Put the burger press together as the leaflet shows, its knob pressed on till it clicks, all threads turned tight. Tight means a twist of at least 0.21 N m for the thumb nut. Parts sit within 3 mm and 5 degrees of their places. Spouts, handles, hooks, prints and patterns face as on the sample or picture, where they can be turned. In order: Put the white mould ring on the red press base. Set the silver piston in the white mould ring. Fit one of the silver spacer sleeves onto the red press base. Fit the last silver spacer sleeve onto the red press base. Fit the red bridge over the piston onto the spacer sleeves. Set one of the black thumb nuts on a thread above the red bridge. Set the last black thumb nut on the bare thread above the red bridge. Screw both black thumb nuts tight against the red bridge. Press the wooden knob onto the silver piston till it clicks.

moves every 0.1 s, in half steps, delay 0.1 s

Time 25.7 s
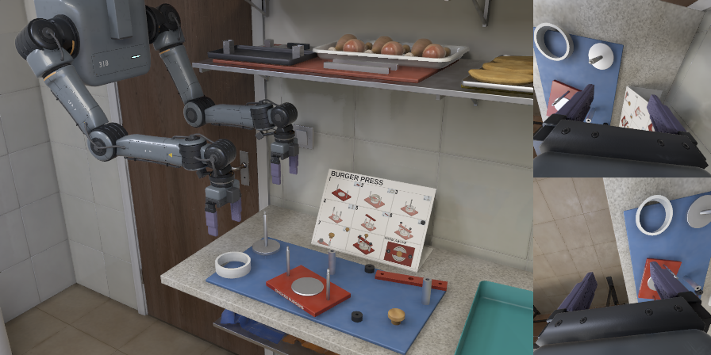C522 R465680600500600500556500583094e381625634 L510677681500600500556500583094e436632733

hold
R504498497498498499500
R514488487493494496500
R533472468482484491500
R553454451470474484500
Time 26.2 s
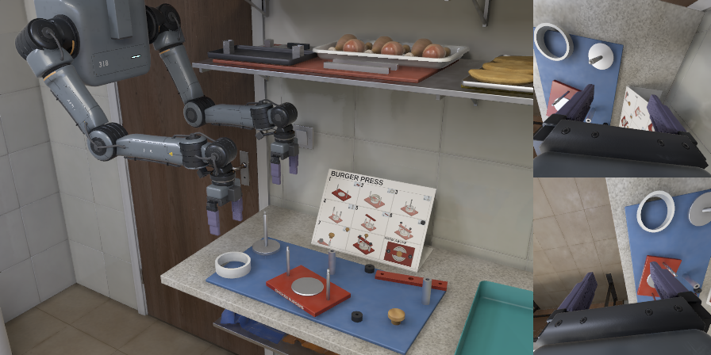C522 R469677597504600493551504586094e382624632 L510677681500600500556500583094e436632733

R571436443461462479500
R584422445454452476500e502474437
R589412452451442474500e499466425
R583414467452434479500e497460421
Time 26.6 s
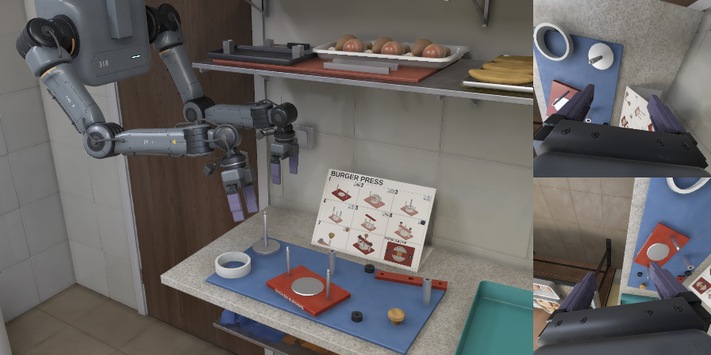C522 R486661585528590466521528593094e382618618 L510677681500600500556500583094e436632733

R570426483456428485500e493452419
R547450498460426495500e489448419
R518476505466428505500e484444419
R489504503474432515500e479442425
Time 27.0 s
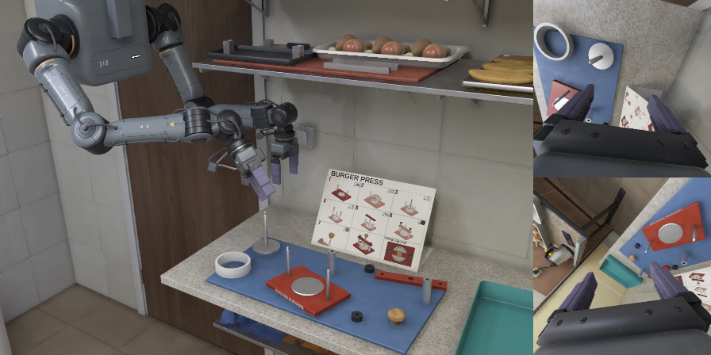C522 R497649583552577463474556579094e380607601 L510677681500600500556500583094e436632733

R459524496482440522500e475442432
R436538489488450527500e473446440
R422544481493460530500e474452450
R422538477497470530500e478458461
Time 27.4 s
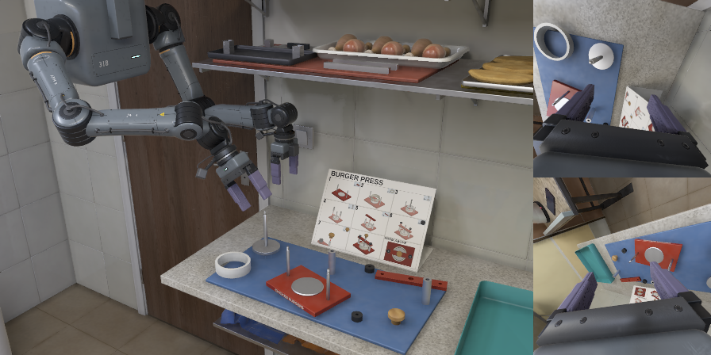C522 R485656581549583474437555555094e374595588 L510677681500600500556500583094e436632733

R431530477499480527500e483468473
R449522484500488518500e489478483
R472512492500496509500
hold
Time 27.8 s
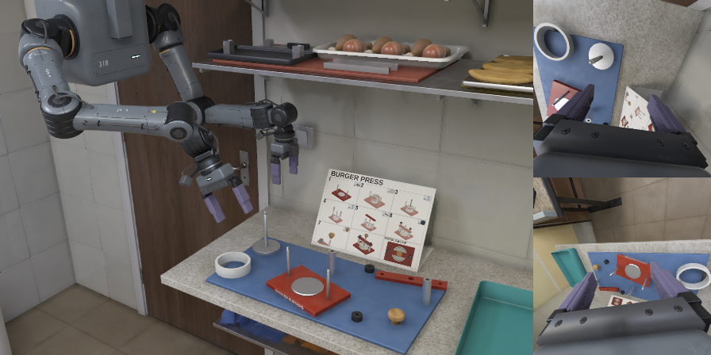C522 R473661577540589478424546547094e371590583 L510677681500600500556500583094e436632733

hold
hold
R502496501500498500500
R504490502
R505478503499496497500e502484492
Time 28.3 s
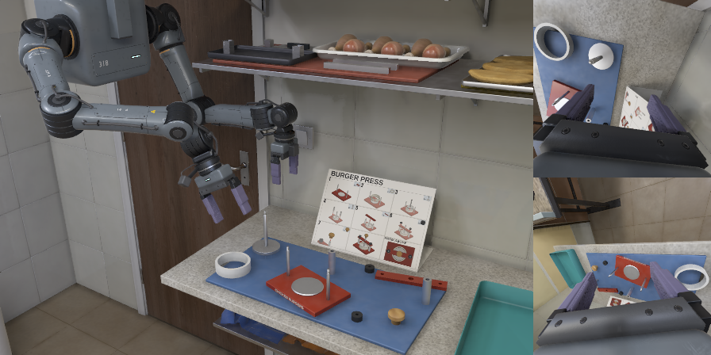C522 R473661577540589478424545547094e372590583 L510677681500600500556500583094e436632733

R509466505499492497500e502474488
R511456506499490497500e501466485
R510446510498490495500e498460483
R507438513497488496500e500450482
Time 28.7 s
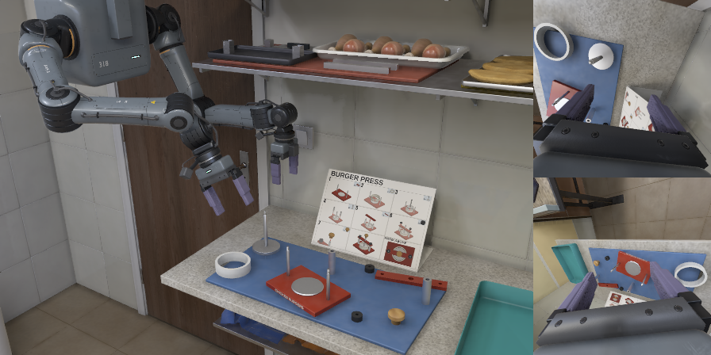C522 R475652579543588480423548542094e372583580 L510677681500600500556500583094e436632733

R502434513499484497500e497444480
R495430513498484499500e491440479
R484430517497484501500e488434480
R475432518498484504500e483426480
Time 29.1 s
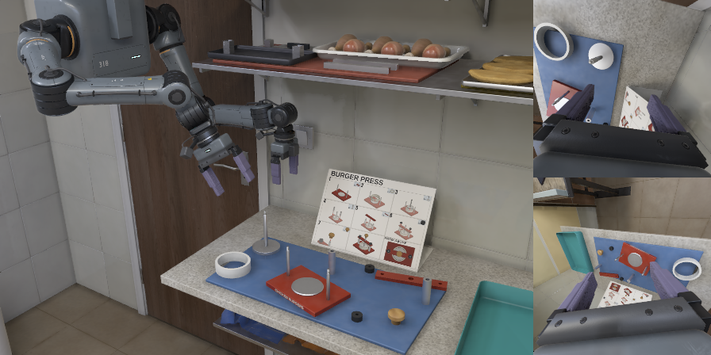C522 R475637582547587483419550532094e370569575 L510677681500600500556500583094e436632733

R463434514499486506500e482424483
R452438513500486509500e474422484
R439444513501488512500e468420488 Le500498500
R429450510500490513500e460420490
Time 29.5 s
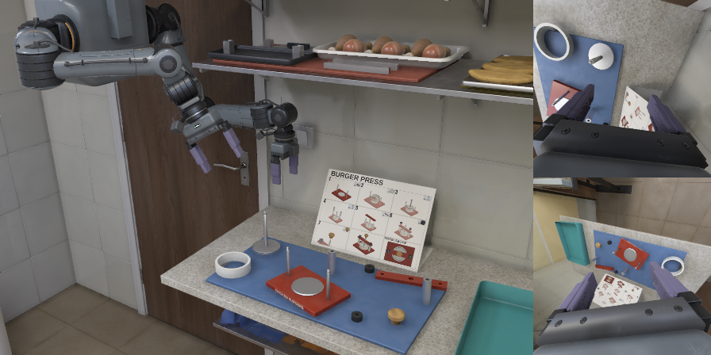C522 R466623585544589488414546522094e364552572 L510677681500600500556500583094e436631733

R418456509500494516500e460428495
R411460509502498517500e454428498
R405466508503500520500e450432501
R400472506505500521500e448440504
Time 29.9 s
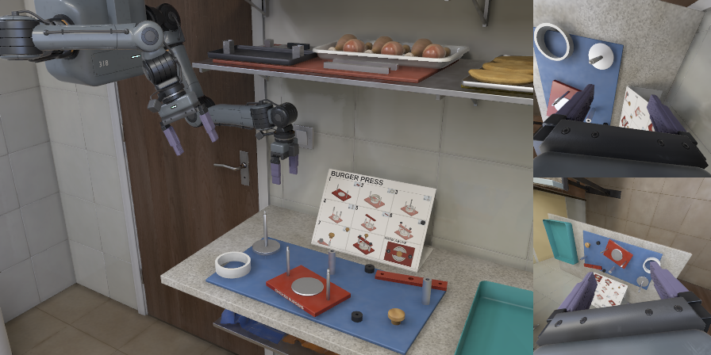C522 R447614587534593490408536519094e354536571 L510677681500600500556500583094e436632733

R399476507505502521500e447446506
R400480510506506519500e448452509
R402484514506508519500e450460510
R407486517506508519500e454468510
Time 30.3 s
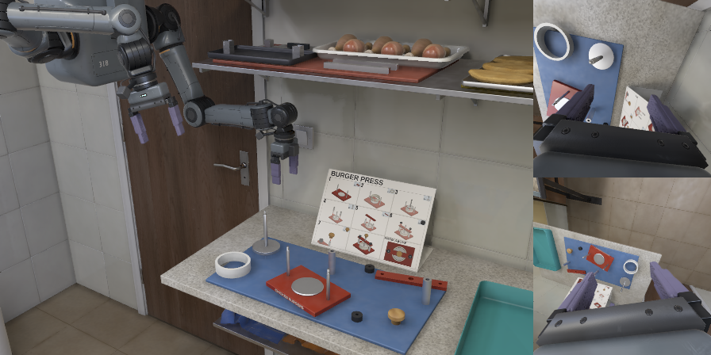C522 R425609589520598492405521523094e341526573 L510677681500600500556500583094e436632733

R415488516507506517500e456474511
R422490515508506515500e459478510
R431494515506508514500e464482508
R441496516505506512500e473488508
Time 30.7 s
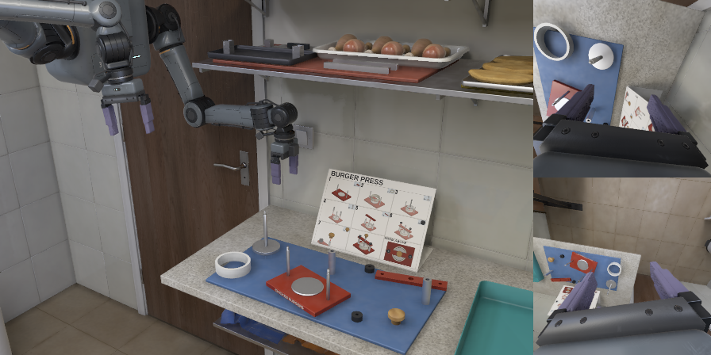C522 R406606593508600496405509529094e331521574 L510677681500600500556500583094e436632733

R451496515506506510500e474490507
R462496512504504509500e481492506
R473498508503502506500e488496505
R486500506e492498502
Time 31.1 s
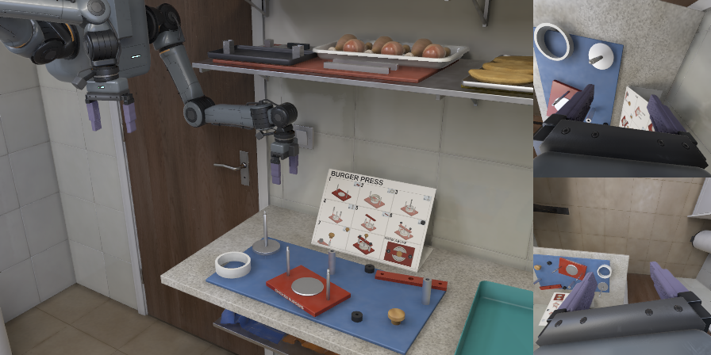C522 R396605596501600499405501532094e327520576 L510677681500600500556500583094e436632733

hold
R500500500
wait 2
B500499501
B501495505
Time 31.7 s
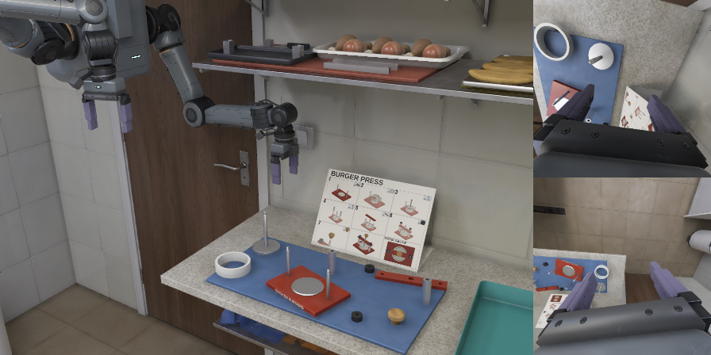C522 R395605596500600500405500533094e326520576 L510677681500600500556500583094e436632733

B503490512
B505484519
B506478526
B508472532
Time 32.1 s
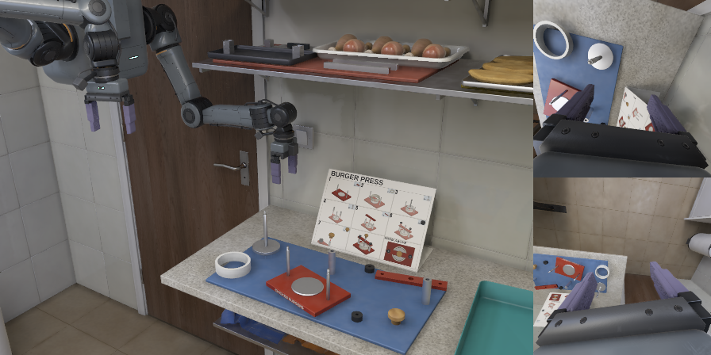C522 R399605592500600500404500527094e332519567 L509677683500600500552500586094e433632730

B510467538
B511463543
B513458548
B515454554
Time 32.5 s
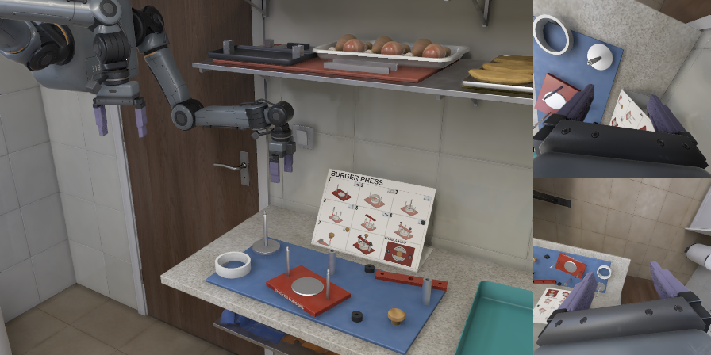C522 R410605581500600500401500515094e346519548 L506677686500600500540500592094e424632723

B516450559
R500500500 B517446564
B519443567
B520440570
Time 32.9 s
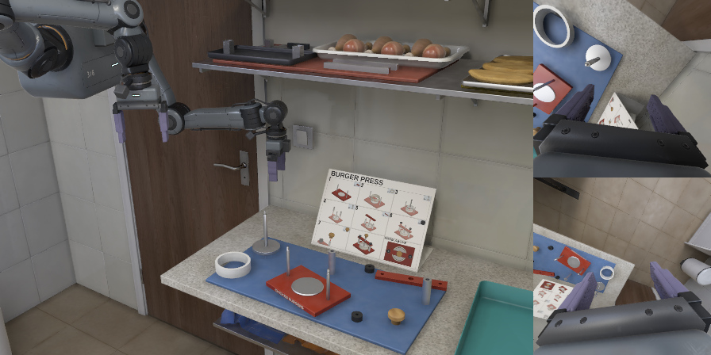C522 R427605568500600500400500495094e371520524 L502678690500600500521500598094e414632710

B521437573
B522435576
B523434578
B523433580
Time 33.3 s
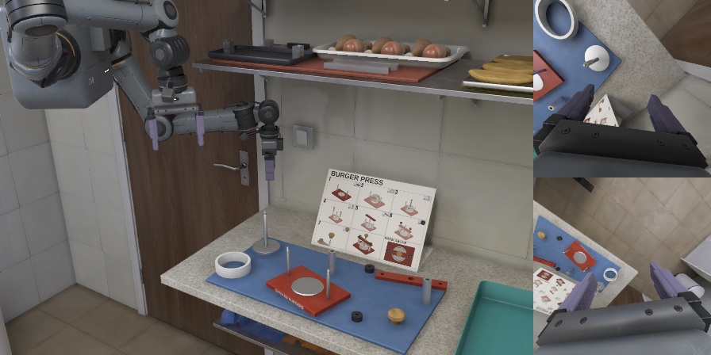C522 R451605557500600500404500472094e407520501 L496677693500600500498500600094e406632693

B524432581
B524432580
B523432580
B523433579
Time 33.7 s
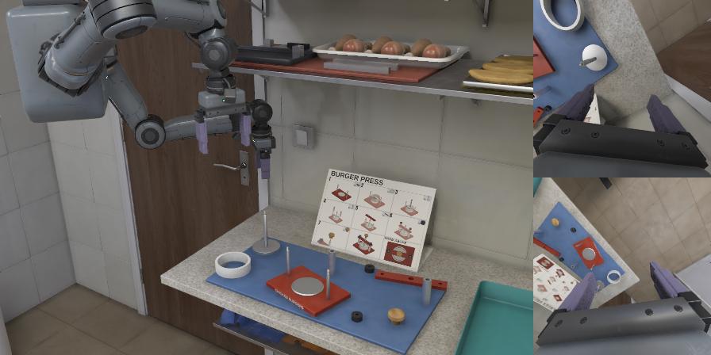C522 R479605553500600500414500449094e450519487 L489677695500600500473500596094e402632673

B523434578
B522436576
B521438574
B520440570
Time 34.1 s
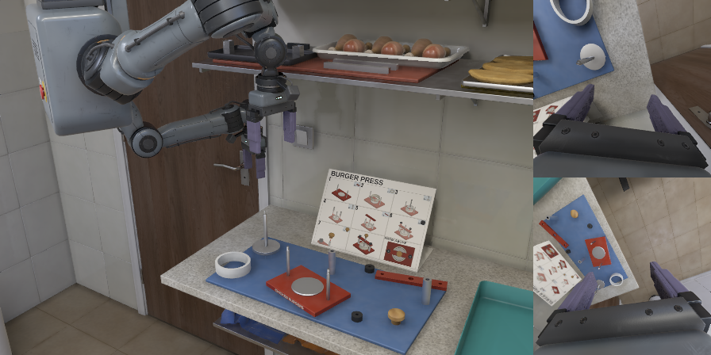C522 R506605555500600500428500430094e493519484 L482677695500600500452500587094e402632653

B519443567
B517446564
B516450559
B515454554
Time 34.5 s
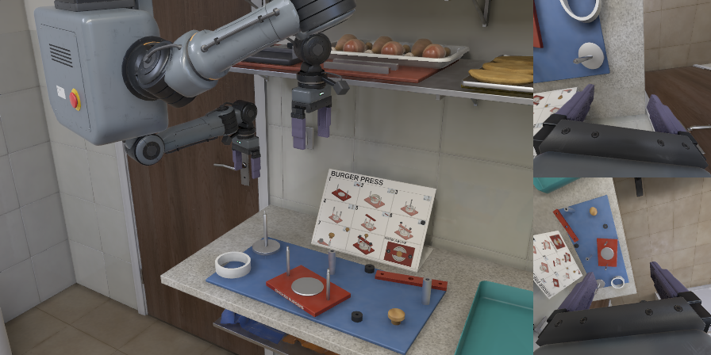C522 R528605561500600500444500417094e529520490 L476677694500600500435500576094e406632637

B513458549
B511462544
B510467538
B508473531
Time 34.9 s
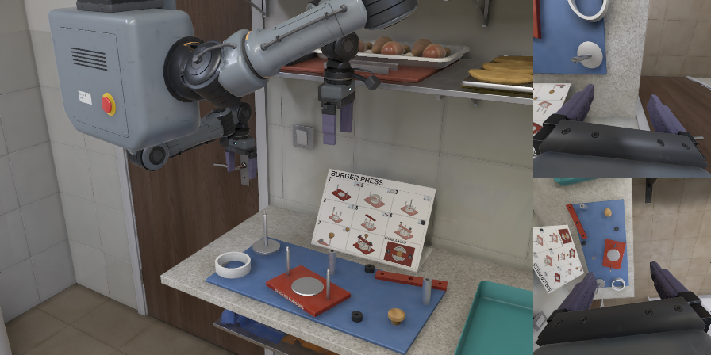C522 R542605568500600500455500410094e553520498 L472677693500600500425500566094e411632627

B506479525
B504484519
B503492513
hold
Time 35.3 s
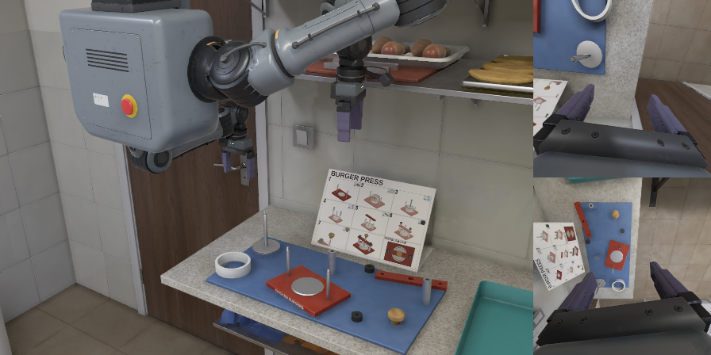C522 R547605572500600500461500408094e563520502 L470677692500600500421500562094e413632623

hold
hold
hold
hold
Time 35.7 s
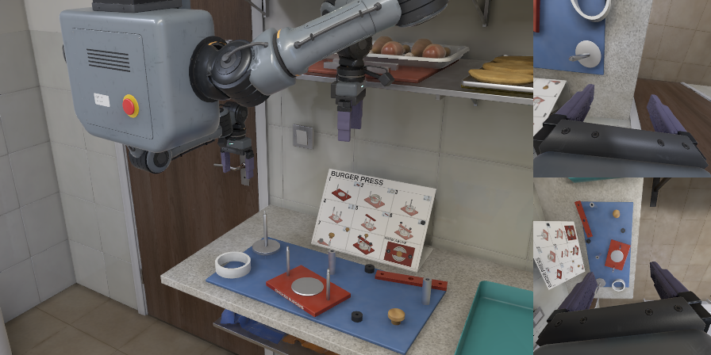C522 R547605573500600500461500408094e563520503 L470677693500600500421500562094e413632623

B499500498
B492500488
B485500477
B483499474
B489499483
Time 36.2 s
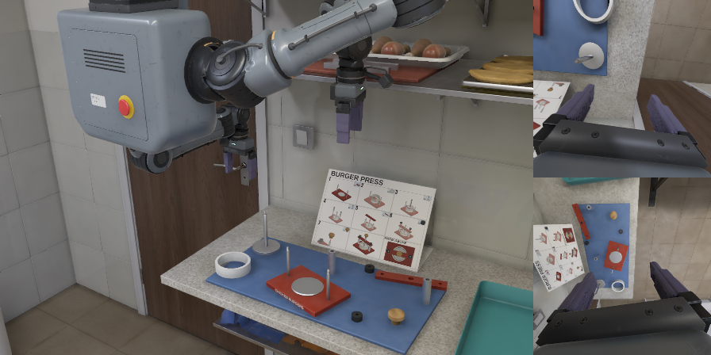C522 R545605564500600500457500410094e557520491 L474678687500600500424500565094e414632620

hold
hold
hold
hold
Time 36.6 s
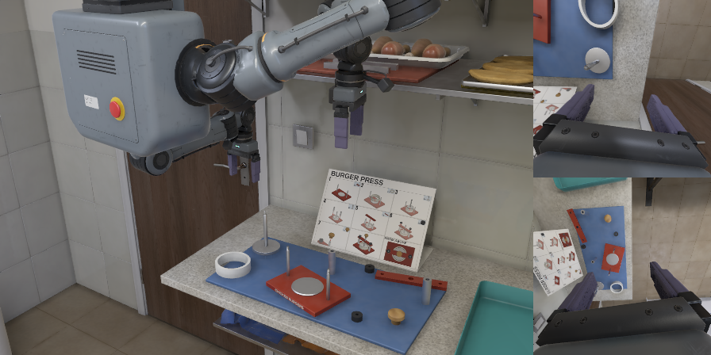C522 R545605561500600500455500411094e556520489 L475677685500600500425500567094e414632619

hold
hold
L497498505502502501500
L495492513508506502500
L493484526517510502500
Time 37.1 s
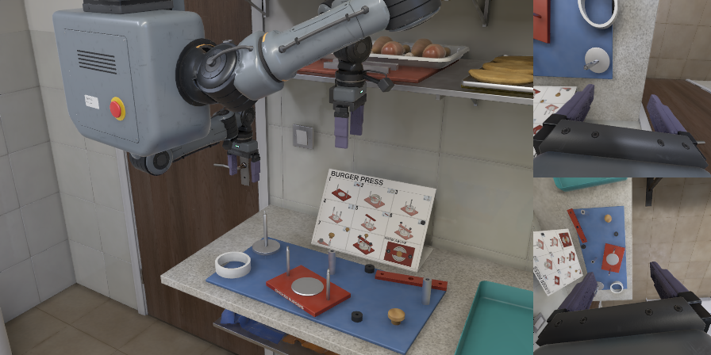C522 R545605561500600500455500411094e556520490 L475677686499600501426499568094e413632620

L488478535525516504500
L488470539528522506500
L491466538533528506500
L494462533536534508500
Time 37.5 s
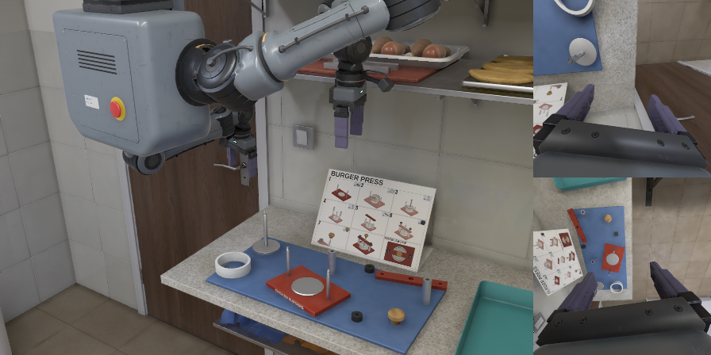C522 R545605561500600500455500411094e556520489 L473671694497598521437482575094e404632626

L493464521538540509500
L496470507537548511500
L496480486535554514500
L494492465529558518500e420474539
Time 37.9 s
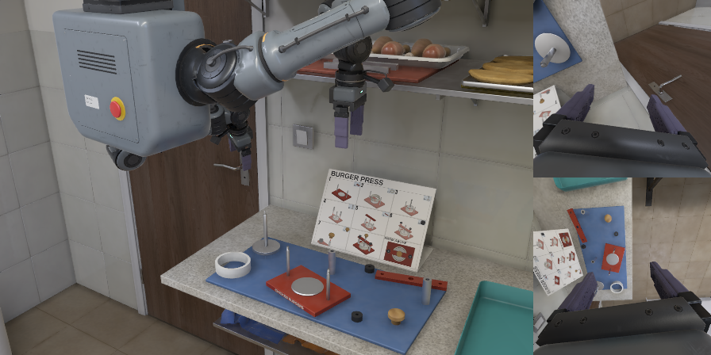C522 R545605561500600500455500411094e556520489 L472664697502587549466455583094e387629634

L485510442523560521500e421468537
L470526425516564522500e418464536
L452542407507564524500e416460530
L434552399499560527500e419454525
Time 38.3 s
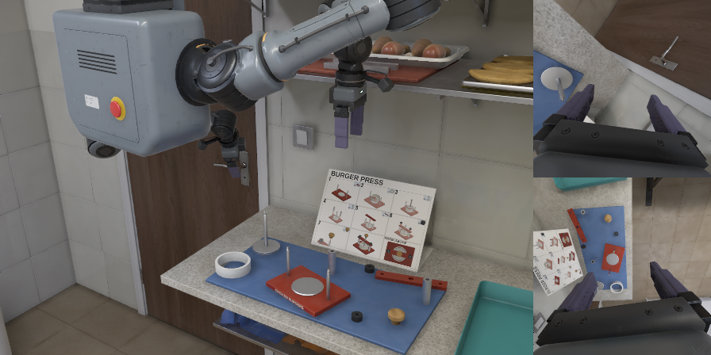C522 R545605561500600500455500411094e556520489 L467667683514580559514440579094e369621642

L413560391493556530500e425450521
L395558390489552533500e432450518
L385550393485548533500e438450515
L380542402481540531500e445452509
